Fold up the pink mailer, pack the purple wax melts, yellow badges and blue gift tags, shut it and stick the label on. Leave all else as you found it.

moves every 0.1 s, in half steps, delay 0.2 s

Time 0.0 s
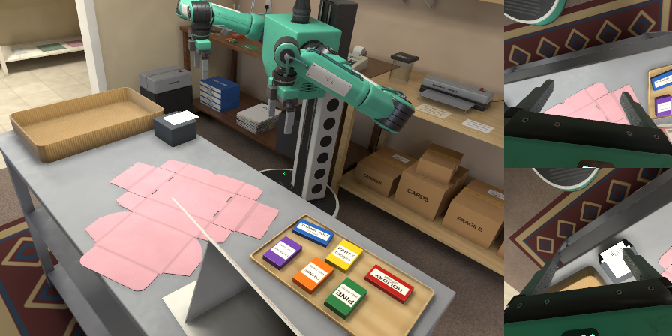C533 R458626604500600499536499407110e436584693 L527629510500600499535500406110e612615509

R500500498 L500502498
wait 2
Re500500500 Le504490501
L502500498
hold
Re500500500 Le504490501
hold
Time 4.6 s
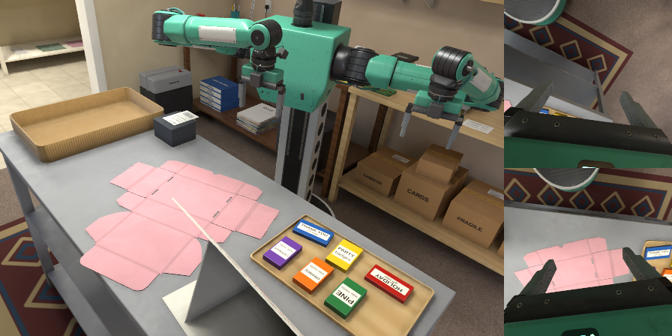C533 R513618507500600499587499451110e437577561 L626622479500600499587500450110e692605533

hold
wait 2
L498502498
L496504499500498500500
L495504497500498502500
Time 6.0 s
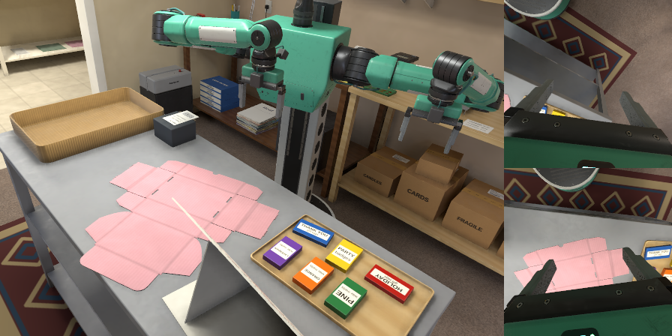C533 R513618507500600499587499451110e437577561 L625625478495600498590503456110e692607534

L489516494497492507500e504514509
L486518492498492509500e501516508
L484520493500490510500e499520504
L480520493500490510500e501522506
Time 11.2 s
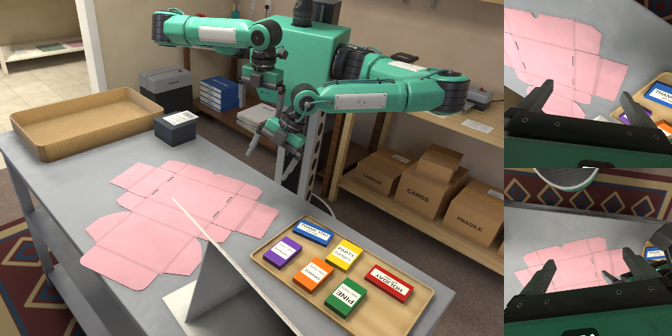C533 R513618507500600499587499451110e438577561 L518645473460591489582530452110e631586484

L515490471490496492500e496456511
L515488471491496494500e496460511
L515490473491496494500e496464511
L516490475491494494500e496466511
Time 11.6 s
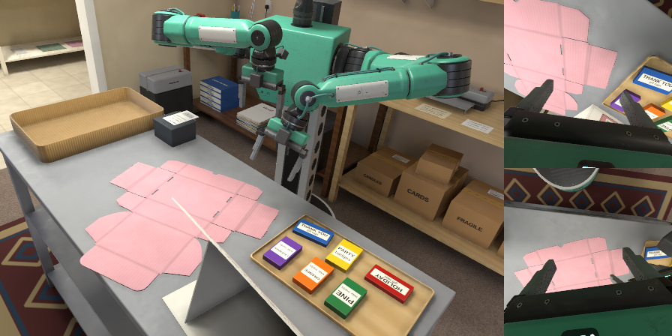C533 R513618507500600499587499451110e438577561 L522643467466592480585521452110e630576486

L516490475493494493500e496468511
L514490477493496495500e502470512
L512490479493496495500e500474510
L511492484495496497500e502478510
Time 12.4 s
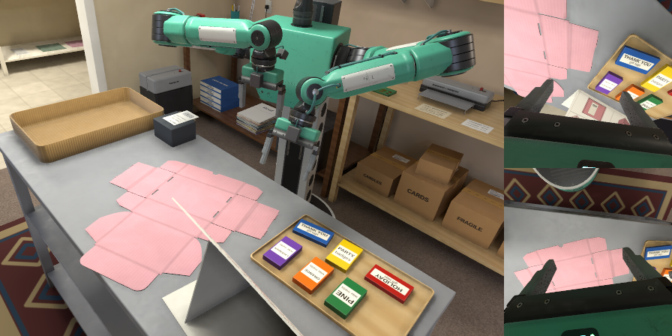C533 R513618507500600499587499451110e438577561 L528638458474591468589510456110e630564491

L499500496
hold
hold
L498502498
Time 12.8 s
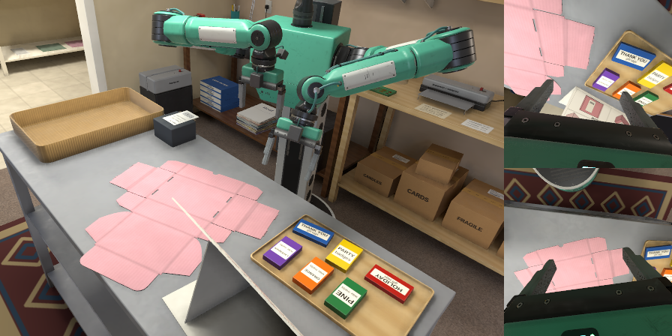C533 R513618507500600499587499451110e438577561 L530637456475591467590509457110e630562491

hold
hold
L496504499
hold
L498502498
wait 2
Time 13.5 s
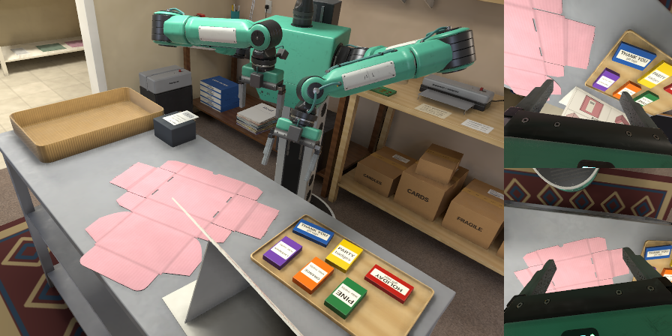C533 R513618507500600499587499451110e438577561 L529638456475591467590509457110e630563491

R475510495496500501495 L485504497500500500495e492512491
R447520489492500501486 L470508493498500500486e483522485
R416530485489500504500 L455514490498500500500e466520482
R397536481485498505490 L445516488498500500490e452508484
R388538478483498505500 L441514489496500503500e445500488
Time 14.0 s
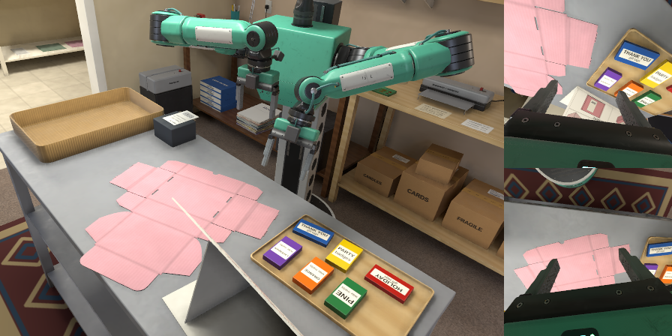C533 R508620506500600496587498451096e434578563 L527638456475591466590509457096e628565489

R388538478483498505491 L441514491496500503491
R388540480483500505500 L443516488496500501500
R386540478483500505490 L443518486496500501490
R388540478485498505500 L443518486496500503500
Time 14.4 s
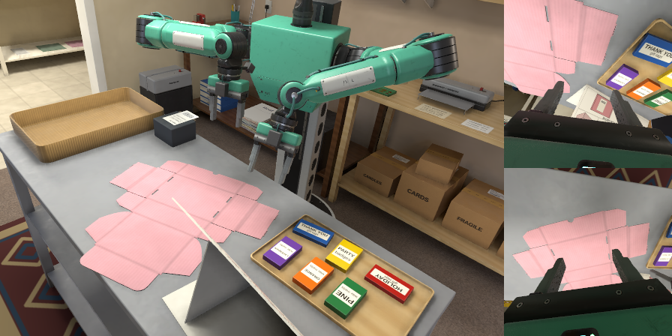C533 R485628502496599484588496453077e420583574 L515641453474590464590509457077e617566487

R388540478483498507491 L444520486496500503491
R390540478483500507500 L448524483e446508496
R392540477483500505492 L452528481496500503492
R393544473483498505500 L455534478
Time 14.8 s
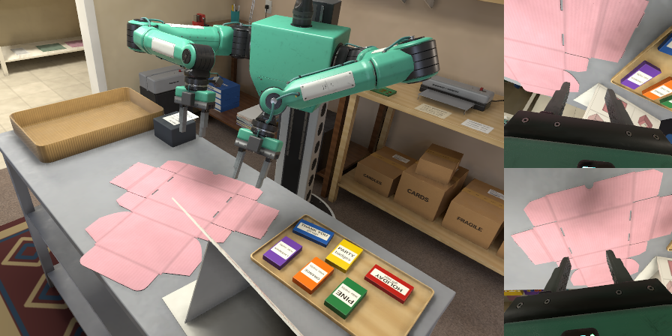C533 R460636497492595471589494454058e409590587 L503645450473589462590509457058e604569484

R398550466483498507500 L463542476496500503500
R404558457483500507500e486528525 L475546474
R415564449483500505500 L487550472496498501500
R430572440489500504500 L491554471
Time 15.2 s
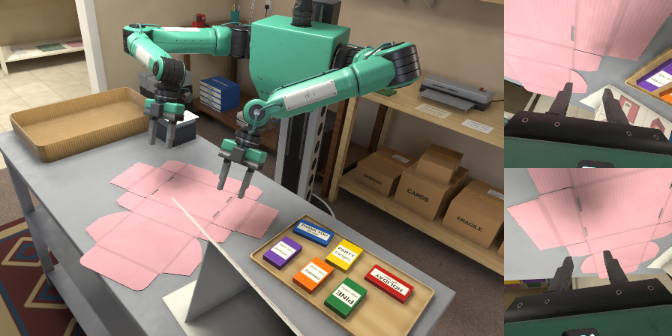C533 R437645492488591460589492456050e403598597 L493652446472587460590509457050e594573483

R445576433 L495552472e485528495
R460564440498500500500 L498544476e487522496
R474548456 L499532482e493518497
R488526478 L499516492e498510498
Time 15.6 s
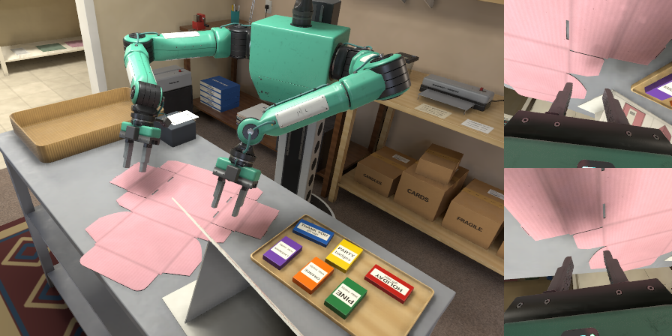C533 R420662478485587452590492457050e405607592 L491663440472587458590508457050e589581482

Le502502500
hold
hold
hold
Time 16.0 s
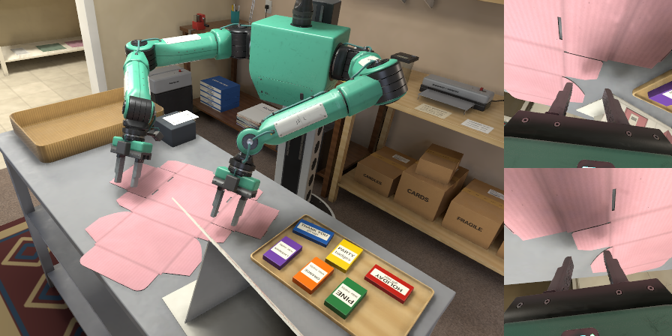C533 R417666474485586452590491457050e406609590 L491666438472586458590508457050e588582481

hold
R499504496
L502504498
R501504496
hold
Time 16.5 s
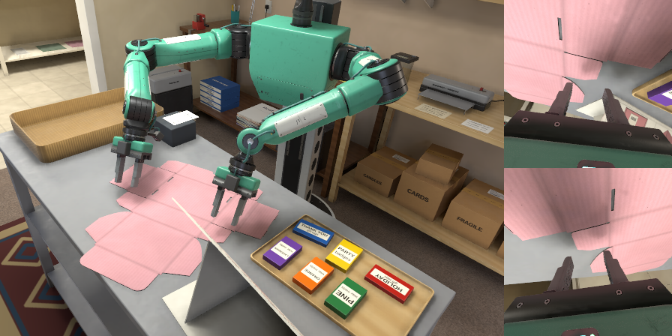C533 R417667474485586452590491457050e406609590 L491666438472586458590508457050e589582481

hold
hold
Re500490500
Re500462498
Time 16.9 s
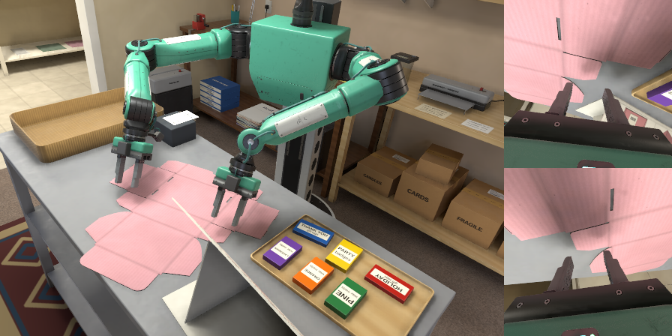C533 R417667473485586452590491457050e407609590 L491666438472586458590508457050e589582481

R500502498e504444491 Le502504500
Re507440493
Re510440488 Le500492502
Re514446485
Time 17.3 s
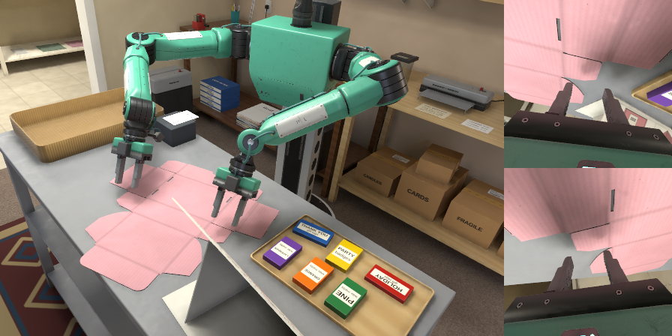C533 R417667473485586452590491457050e407602589 L491666438472586458590508457050e589583481

Re516444487
R498504500e519444484
Re521448484
hold
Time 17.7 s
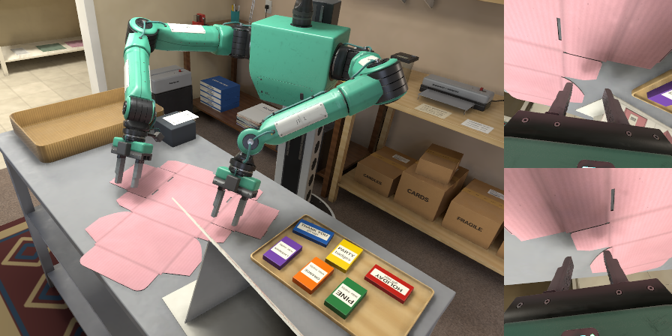C533 R417667474485586452590491457050e410590586 L491666438472586458590508457050e588582481

hold
hold
hold
L500502498
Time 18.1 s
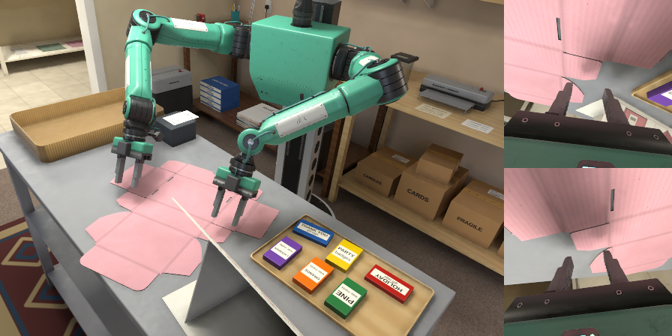C533 R417667474485586452590491457050e412583584 L491666438472586458590508457050e588582482

R498506498 L500508498
R494524499e496516501 L498528500
R492540501e491534504 L498548502
R494546499e492538501 L496552503
R500540498 L496542501
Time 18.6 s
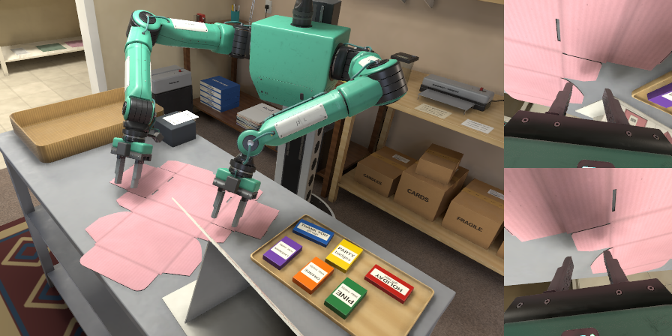C533 R417670474485586452590491457050e411587584 L491670439472587458590508457050e587585481

R503528495 L498528500
R505516495 L496516501
R511508494 L487508505
R517504491 L481504508
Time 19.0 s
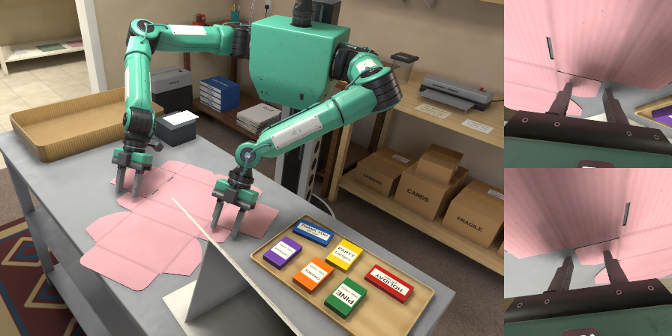C533 R416676474485586452590491457050e411591583 L491677439472587458590508457050e586588481

R515496491 L485496505
R507486495 L494486499
R509476494 L492476501
R511470494 L491472506
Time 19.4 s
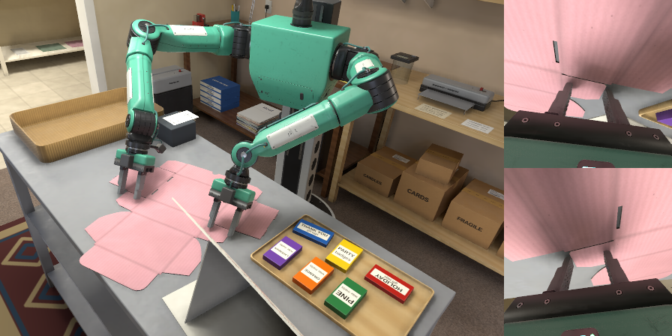C533 R418676473485586452590492457051e412591582 L489677440473587458590508458051e584588481

R515470491 L487470506e499480504
R519472490 L481470508e493480505
R524474487 L476472511e491484506
R530476484500500498494 L472476513503502504494e489490504
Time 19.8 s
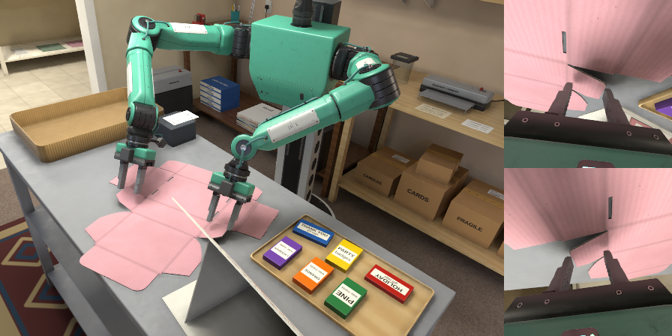C533 R419670472484586452590492457051e412588583 L488671440473587458590507458051e584585482

R533480482497498494500 L466478514503502507500e489492504
R539488481496498489493 L461486518506502511493
R541494478495498483500 L459494518509502515500
R543502478494500481494 L455502519511502516493
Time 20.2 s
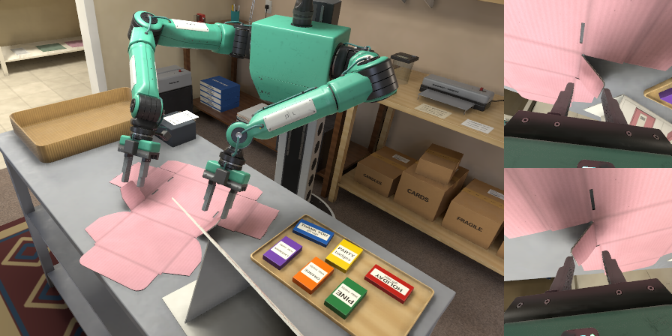C533 R424663470484586451590492457046e414584581 L484664442472586458590509457046e582581483

R545512477492500479500 L453512521512500518500
R543522478492500479493 L455522519512500518494
R539536481495498483500e504524489 L459538518511502516500e487526496
R533548482497500484500 L466548514508500513500
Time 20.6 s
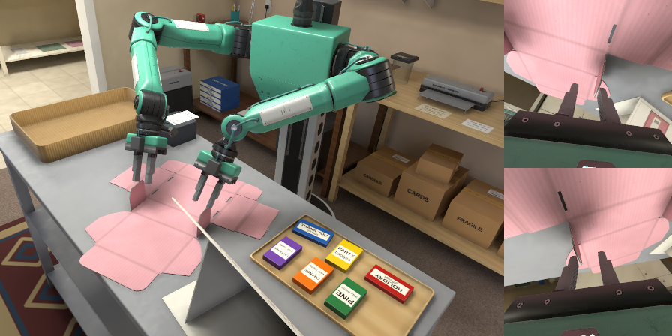C533 R432658466494584446588479458033e415585581 L475659447462584462588521458032e581583483

R524558485497500486500 L475558509508500509500
R520546488496500491497 L479544508506500509497
R513536495 L487536506
R509532496 L491532504
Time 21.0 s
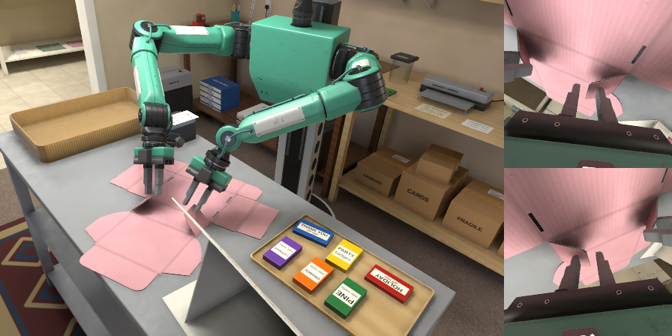C533 R440667462504582443585468459027e415591578 L467668450454582467586532459027e577589482

R505526495 L494526501
R502514498
R496486501 L504488497
R489462504500500502507 L509462494500500498506e510472500
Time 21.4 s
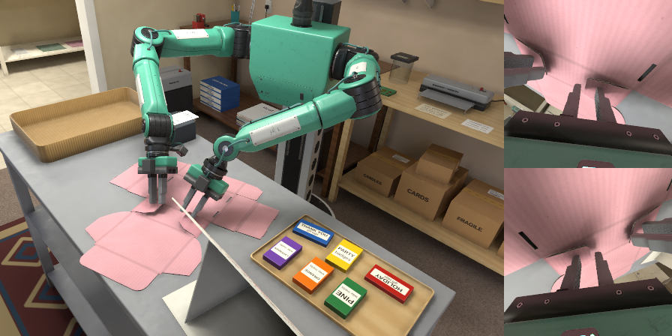C533 R442673461505582442585466459024e416595576 L465674451452582468585534460024e575594482

R477436508504500509500 L520436488496500491500e515450503
R469428518509500515504 L534428488493502485511e519442505
R465440539516498509500 L556440496503502483500
R464462560520496500504 L572460507513502483504
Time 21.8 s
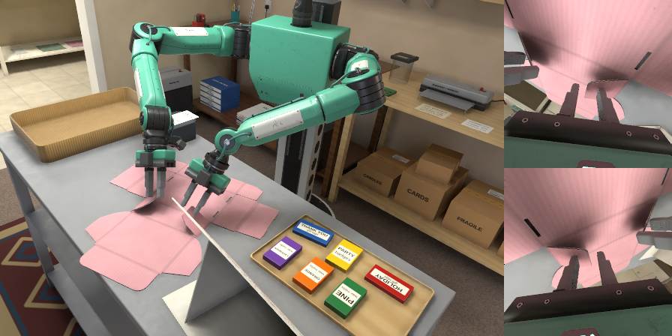C533 R440665463502582443586469459031e415590578 L467666450454583467586531459030e577588483

R469474573522496498500 L577474520515504483500
R478484579524496498505e476474545 L575486533515504483504e557476500
R489496583524496496500e480478544 L571498544517504485500e549480499
R500504586524496496504 L569506552517504485505e545486500
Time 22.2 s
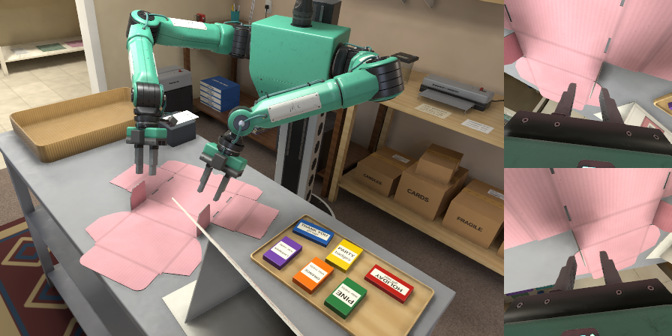C533 R432655475500589454588478457039e411583587 L482656452464589472588523458039e588580482

R504512585524496498500 L566512557517504483500e541490501
R506514584524496498500 L564516557517504483500e535494500
R509522584524496496500 L562522558517502483500e531496500
R513528581522496496500 L556528561517502483500
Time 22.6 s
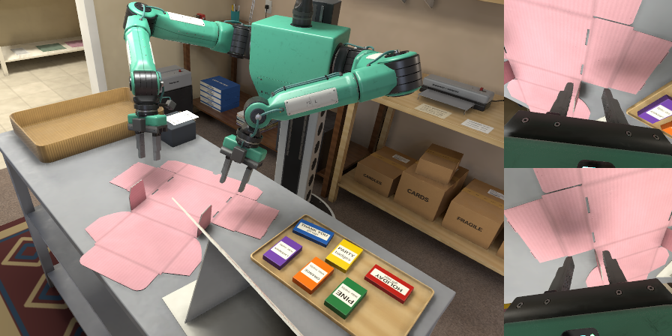C533 R432654493504595470588483456048e407579596 L496655463474595484589518458048e598576482

R518538576524496498500 L546538563517504483500
R523542567524496498503 L538544560517504485503
R522538551518498497500 L529540547514502487500
R514526534512498498500 L520528531509502492500e498504498
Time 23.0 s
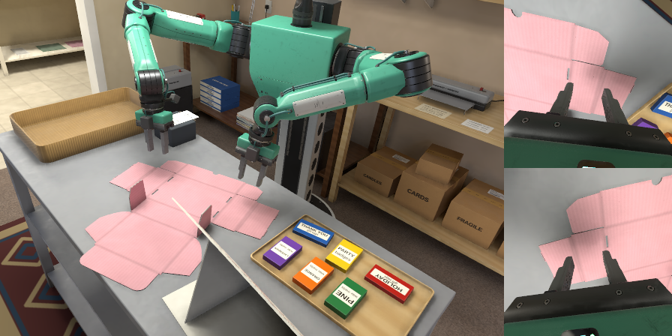C533 R435661513507599489589489457048e403580603 L509662478487599498590511457048e604578482

R505514517 L509514517505502495500
hold
L500504498
hold
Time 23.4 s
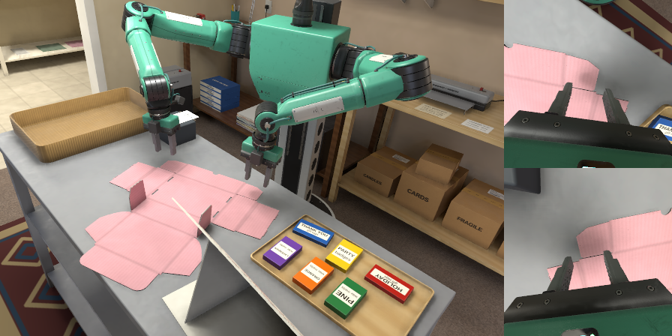C533 R438665519508600496590491457051e403580603 L513666484492600504590509457051e603578481

hold
hold
R502528500 L498528498
R504554499e503514485 L498550498
R504558497e503520483 L498554498
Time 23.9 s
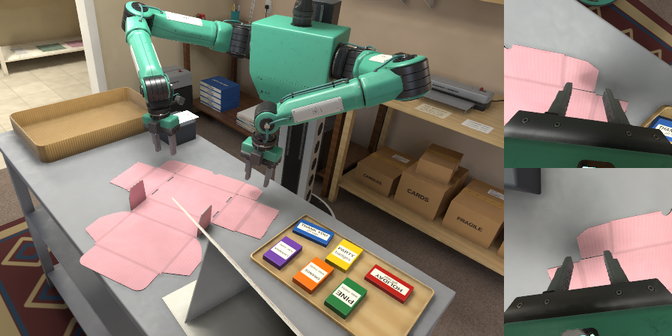C533 R438666519508600496590491457051e403581603 L513667484492600504590509457051e603580481

R504542497e502518487 L496544501
R504528499 L496530503
R504518497 L494518503
R509508492 L488508502
